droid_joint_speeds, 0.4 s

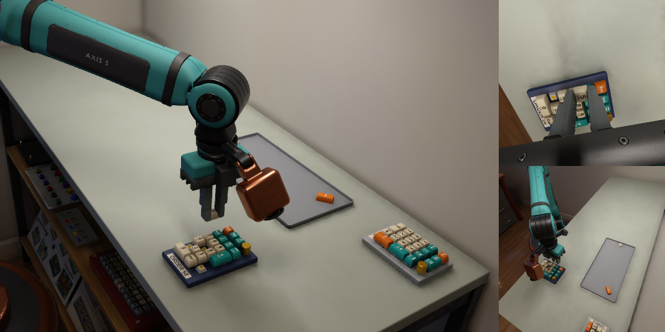R joints 43 4 99 1 77 42, 522 -430 71, 1 1 -100, 100 7 1, 17. Camera 138 -1164 658, 45 73 -51, 87 -48 8

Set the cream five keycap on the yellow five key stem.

[0.11, 0.02, 0.02, 0.00, -0.04, -0.15, 1.00]
